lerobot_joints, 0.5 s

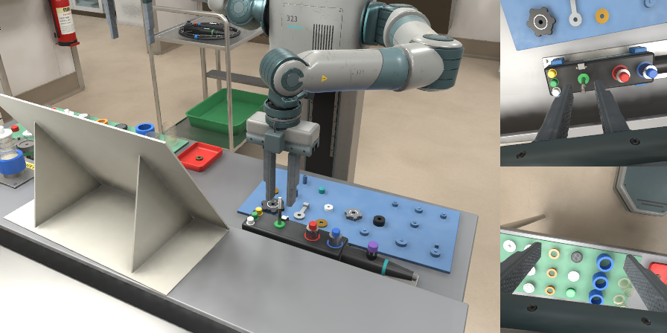R joints 23 114 -3 123 -60 95 -151, 344 -496 1131, 0 0 -100, 0 100 0, 128. L joints 95 24 -88 68 93 -95 43, 738 170 987, 0 0 -100, 2 100 0, 34. Torso joints 660. Base. Camera 1447 462 1520, -76 -39 -52, -45 89 -1
{"right_j1.pos": 22.6, "right_j2.pos": 113.8, "right_j3.pos": -2.7, "right_j4.pos": 123.1, "right_j5.pos": -59.9, "right_j6.pos": 94.8, "right_j7.pos": -150.9, "right_grip.pos": 100, "left_j1.pos": 95.3, "left_j2.pos": 24.0, "left_j3.pos": -88.1, "left_j4.pos": 68.5, "left_j5.pos": 92.9, "left_j6.pos": -95.3, "left_j7.pos": 43.4, "left_grip.pos": 26, "t1.pos": 660.4, "forward.pos": 0.0, "left.pos": 0.0, "turn_left.pos": 0.0}

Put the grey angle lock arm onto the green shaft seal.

{"right_j1.pos": 22.5, "right_j2.pos": 113.7, "right_j3.pos": -2.7, "right_j4.pos": 123.1, "right_j5.pos": -59.9, "right_j6.pos": 94.8, "right_j7.pos": -150.9, "right_grip.pos": 100, "left_j1.pos": 95.7, "left_j2.pos": 32.5, "left_j3.pos": -87.1, "left_j4.pos": 90.8, "left_j5.pos": 94.8, "left_j6.pos": -95.8, "left_j7.pos": 57.4, "left_grip.pos": 29, "t1.pos": 660.7, "forward.pos": -0.1, "left.pos": 0.1, "turn_left.pos": 0.0}
